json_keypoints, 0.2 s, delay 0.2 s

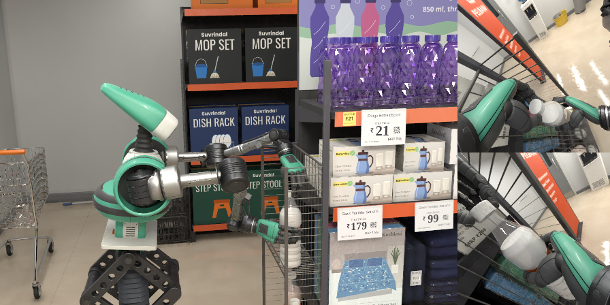R 580 -47 145, 94 27 -21, 27 -96 -1, 57, tips 15 16 124, 21 90 128, 4 86 125, -12 87 122, -27 89 109. L 569 -51 290, 0 0 -100, -30 95 0, 31, tips 13 -25 124, 21 -73 126, 4 -68 126, -12 -62 122, -28 -64 109. Camera 118 -1809 832, 12 97 -21, 99 -13 -2
{"right": {"points": [467.7, -79.1, 171.0, 570.0, -10.2, 145.5, 590.9, -84.0, 145.0], "thumb": [15.2, 16.1, 124.0], "index": [20.8, 89.9, 127.6], "middle": [4.1, 85.5, 125.5], "ring": [-12.3, 87.1, 121.6], "little": [-27.5, 88.8, 109.3]}, "left": {"points": [568.3, -50.7, 410.2, 561.1, -26.8, 290.1, 576.6, -75.2, 290.3], "thumb": [13.5, -24.7, 123.8], "index": [21.1, -72.9, 126.0], "middle": [3.6, -68.3, 125.8], "ring": [-12.4, -62.2, 121.7], "little": [-27.9, -64.1, 109.2]}}

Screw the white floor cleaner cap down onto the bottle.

{"right": {"points": [467.7, -80.2, 170.7, 572.1, -18.4, 145.5, 588.8, -77.2, 144.8], "thumb": [14.8, 45.5, 117.8], "index": [20.8, 83.7, 128.0], "middle": [4.5, 72.5, 124.0], "ring": [-11.7, 84.2, 121.6], "little": [-27.6, 88.7, 109.1]}, "left": {"points": [567.6, -52.0, 409.8, 537.1, -37.5, 289.8, 598.4, -66.4, 289.9], "thumb": [14.5, -15.8, 124.3], "index": [21.1, -77.9, 125.4], "middle": [4.2, -79.3, 124.5], "ring": [-12.4, -77.2, 121.8], "little": [-28.0, -78.6, 109.3]}}
